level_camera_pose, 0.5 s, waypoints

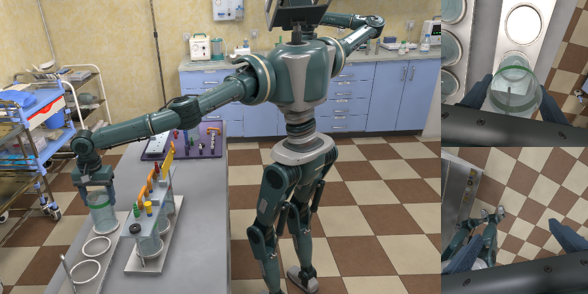R 416 392 1695, 0 100 0, 78 0 62, 110. L -415 604 833, -1 100 1, -100 -1 1, 72. Base. Camera 731, -3 46 89, 100 5 0
R604598674500600500578500562110 L396651458499600501400499501072 B500500500

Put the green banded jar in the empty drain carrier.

L396654458499600501400499501068
